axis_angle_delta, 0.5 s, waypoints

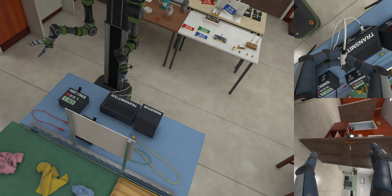R 529 -430 287, 88 -40 -26, 23 -11 97, 126, tips 0 -75 146, 12 74 147, -12 74 147. L 408 327 233, 14 15 -98, 61 76 20, 8, tips 0 13 128, 12 -13 130, -12 -12 131. Base. Camera 1566 795 1631, -61 -12 -78, -39 91 16

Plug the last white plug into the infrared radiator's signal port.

right thumb: 0.0 0.0 0.0; index: 0.0 0.0 0.0; middle: 0.0 0.0 0.0
left position: 2.2 19.7 -6.6; rotation: 0.02 -0.10 0.99 21.0; gripper: 0.0; thumb: 0.0 -1.0 -0.6; index: 0.0 1.0 -0.6; middle: 0.0 0.9 -0.4
base: 0.0 0.0 0.0
